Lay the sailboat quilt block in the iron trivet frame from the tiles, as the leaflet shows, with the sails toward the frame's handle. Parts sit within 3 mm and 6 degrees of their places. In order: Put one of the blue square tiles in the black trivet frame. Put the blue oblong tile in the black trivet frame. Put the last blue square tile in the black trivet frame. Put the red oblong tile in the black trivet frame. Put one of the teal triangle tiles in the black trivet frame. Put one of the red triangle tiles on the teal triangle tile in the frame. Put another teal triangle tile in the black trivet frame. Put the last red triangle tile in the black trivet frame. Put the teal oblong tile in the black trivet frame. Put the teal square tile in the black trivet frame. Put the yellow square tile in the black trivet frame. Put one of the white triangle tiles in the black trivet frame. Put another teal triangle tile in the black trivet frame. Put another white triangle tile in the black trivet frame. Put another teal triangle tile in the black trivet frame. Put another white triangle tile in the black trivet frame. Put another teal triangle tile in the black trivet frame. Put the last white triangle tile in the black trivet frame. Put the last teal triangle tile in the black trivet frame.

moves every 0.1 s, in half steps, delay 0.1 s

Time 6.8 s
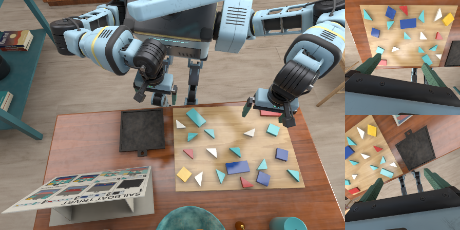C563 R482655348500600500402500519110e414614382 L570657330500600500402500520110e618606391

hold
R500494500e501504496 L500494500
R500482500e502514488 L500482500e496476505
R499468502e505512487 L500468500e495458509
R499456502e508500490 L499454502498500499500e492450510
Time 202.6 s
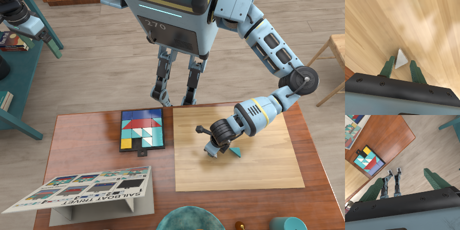C563 R386628381500600500409500540110e359598449 L539721321500600500569500572042e604646358

L500508500
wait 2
L500500500
hold
L500500500500500500484
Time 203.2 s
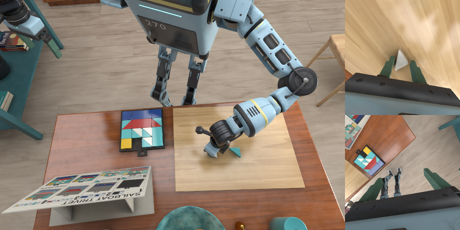C563 R386628381500600500409500540110e359598449 L539723321500600500569500572042e603647358

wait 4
L500500500500500500495
hold
hold
L498484500
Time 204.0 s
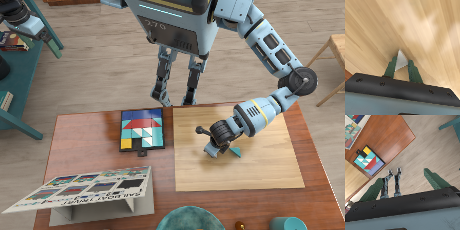C563 R386628381500600500409500540110e359598449 L539723321500600500569500572030e603647358

L492466501
L473452503
L453450509
L426460510e453504468
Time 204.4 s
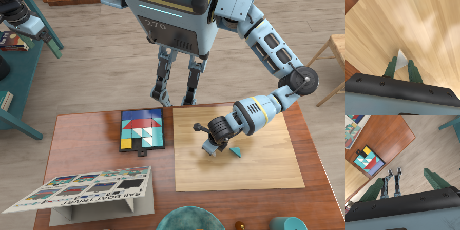C563 R387628381500600500409500540110e359598449 L535715322500600500569500572030e603646357

L408476514500498500500e436514462
L402490515e426522463
L399498517
L400498515500498500500
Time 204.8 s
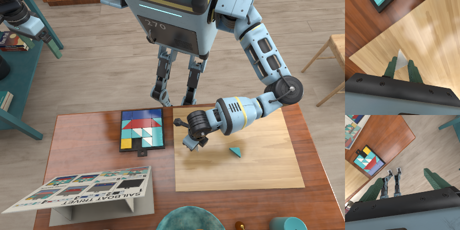C563 R386628381500600500409500540110e359598449 L515710325500600500569500573030e590648350

L400500515
L400500515500498502500
L400498515
L400500515498498500500
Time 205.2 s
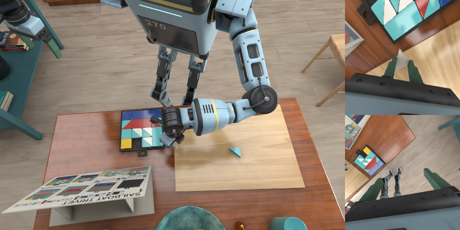C563 R386628381500600500409500540110e359598449 L493710328500600500567500574030e570654344

L401500517498496500500
L401500517e406500497
L404502515
L414506512
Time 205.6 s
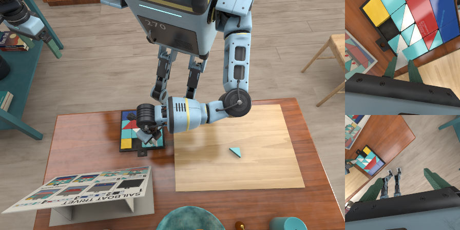C563 R386628381500600500409500540110e359598449 L470710331500600500566500575030e549655343

L426512512500498502500
L447522508
L465528506
L482526502500500500500
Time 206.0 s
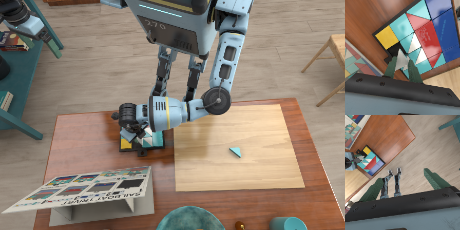C563 R386628381500600500409500540110e359598449 L456714333500600500565500576030e533656346

L494518501
L500510500
hold
hold
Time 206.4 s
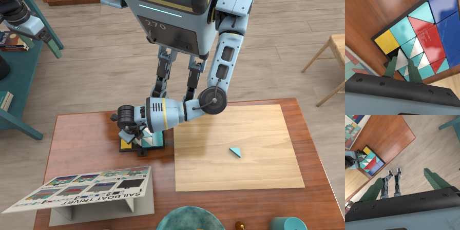C563 R387628381500600500409500540110e359598449 L455718334500600500565500576030e530658347

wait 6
L500502500
L500506500
L500510502
L500510502
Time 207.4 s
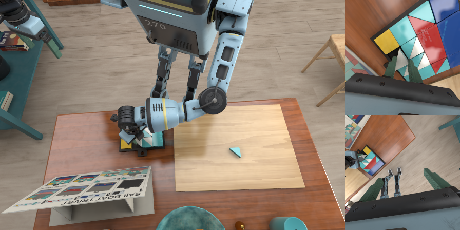C563 R386628381500600500409500540110e359598449 L455718334500600500565500576030e530658347

L500510500
L500510500
L502508502
L502506502
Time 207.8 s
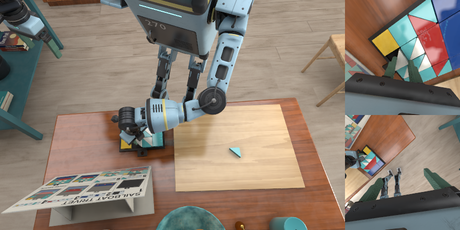C563 R386628381500600500409500540110e359598449 L455721334500600500565500576030e530659348

L502504502
L500502500
L500502500
hold
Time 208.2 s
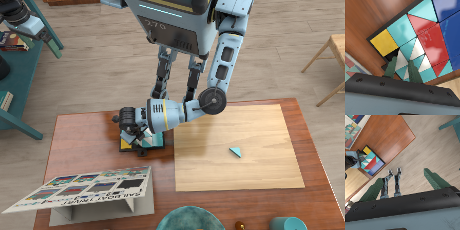C563 R386628381500600500409500540110e359598449 L455722334500600500565500576030e530659348

hold
hold
L500498500500500500512
hold
hold
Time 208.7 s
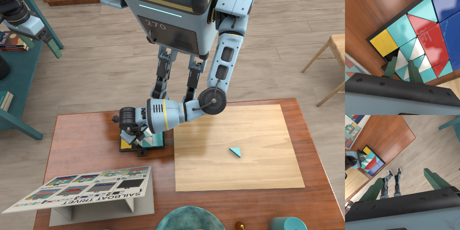C563 R386628381500600500409500540110e359598449 L455722334500600500565500576039e530660348

hold
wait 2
L502484498
L510464499
L535452496
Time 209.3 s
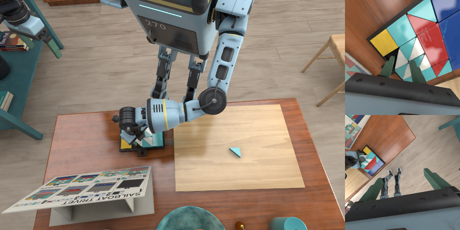C563 R386628381500600500409500540110e359598449 L455720334500600500565500576042e530659348

L559454493
L582466489e581484479
L596484489
L602496490500502500500
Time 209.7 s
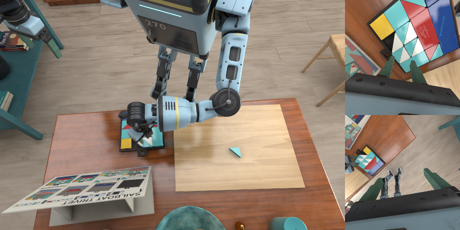C563 R386628381500600500409500540110e359598449 L467711333500600500565500576042e543656344

L602500490
L602500488
L602500488
L602502490502502498500
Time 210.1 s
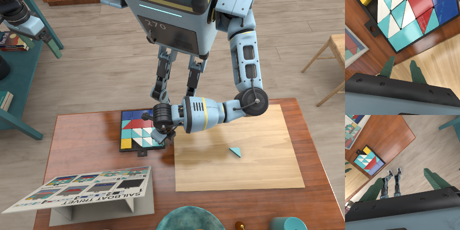C563 R386628381500600500409500540110e359598449 L490710330499600499566501575042e566655344

L600502489
L600500489500502500500
L602500490
L602500488e583464534
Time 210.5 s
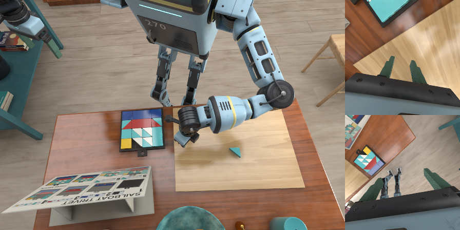C563 R386628381500600500409500540110e359598449 L512710328500600500567501574042e586651349

L602500488
L602500488500502500500
L602502490
L600502489
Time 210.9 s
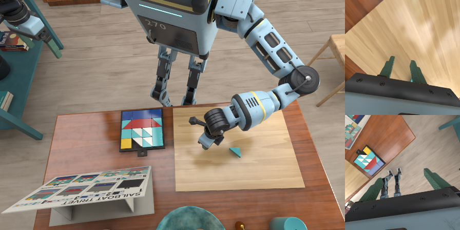C563 R386628381500600500409500540110e359598449 L535710325499600499568501574042e604643358

L598502489
L590508490502502498500
L578514491
L557522494500500500500
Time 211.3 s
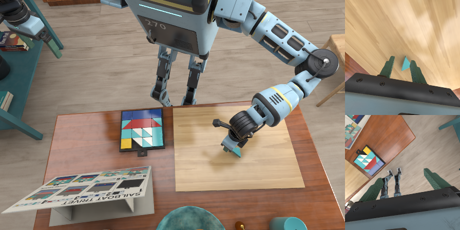C563 R387628381500600500409500540110e359598449 L557711323500600500568500573042e616635367

L539528496
L518526498
L506518499
L500510500
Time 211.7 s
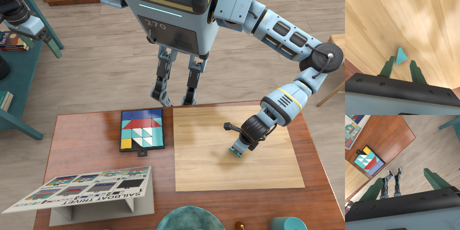C563 R387628381500600500409500540110e359598449 L566716322500600500568500573042e619634370

hold
hold
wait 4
L498508498
L496518498500502500500
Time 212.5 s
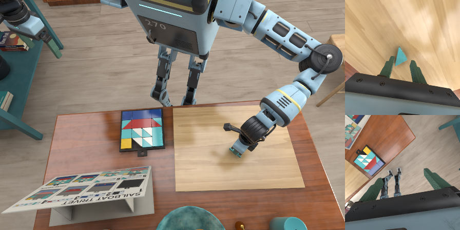C563 R386628381500600500409500540110e359598449 L566717322500600500568500573042e619634370

L498522500
L500518500
L500512500
L500508500
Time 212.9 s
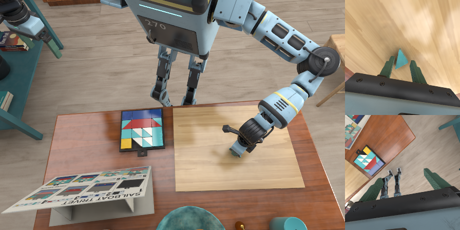C563 R386628381500600500409500540110e359598449 L565721322500600500569500572042e618636369

hold
hold
hold
L500500500500500500484
hold
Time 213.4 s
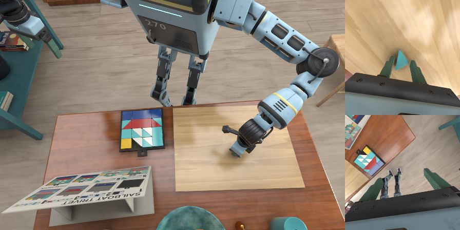C563 R386628381500600500409500540110e359598449 L565722322500600500569500572042e617636369

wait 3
L500500500500500500495
hold
hold
L496484500
L494468499500498500500
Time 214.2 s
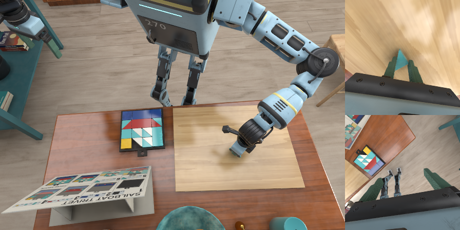C563 R386628381500600500409500540110e359598449 L565722322500600500569500572030e617636369

L488464501500490500500
L482466502500482500500
L472470501500474500500
L462474502500466500500
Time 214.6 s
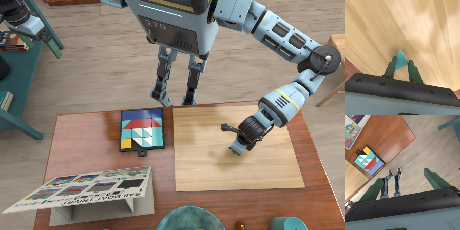C563 R386628381500600500409500540110e359598449 L563715322500600499564500577030e618635369

L455480503500462500500e482506480
L451486502500464500500
L449492502500464500500
L449496502500462500500
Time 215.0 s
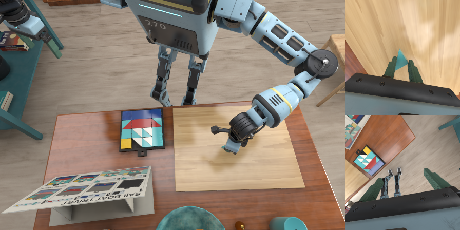C563 R386628381500600500409500540110e359598449 L553710322500600499541500591030e614636365

L449498502500462500500
L447498502500464500500
L447500502500464500500
L449500502500464500500
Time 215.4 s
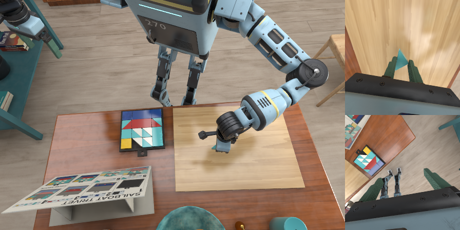C563 R387628381500600500409500540110e359598449 L542710323500600500513500599030e607641360

L449500502500464502500
L447500504498462502500
L447500504498462500500
L447500504500464500500
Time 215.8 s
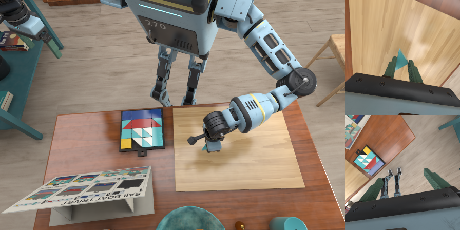C563 R387628381500600500409500540110e359598449 L530710323500600500484500599030e600646355

L449500502500464500500e460514479
L449500502500464500500
L447498502500464500500
L447500504500462500500
